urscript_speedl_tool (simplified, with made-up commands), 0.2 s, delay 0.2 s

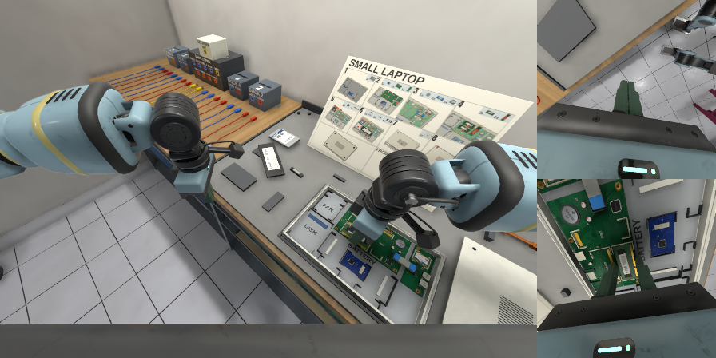R 219 436 193, 1 100 0, -68 0 -73, 32. L -146 379 262, 0 100 0, 0 0 -100, 0. Base. Head 0 50. Camera 474, 0 77 64, 100 0 0

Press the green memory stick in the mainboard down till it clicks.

right: speedl(in_tool([0.003, -0.003, 0.019, 0.00, 0.00, 0.00]), a=5)
right: rq_move(255)
left: speedl(in_tool([0.000, 0.000, 0.000, 0.00, 0.00, 0.00]), a=5)
left: rq_move(243)
set_base([0.000, 0.000, 0.00])
set_head([0.00, 0.00])
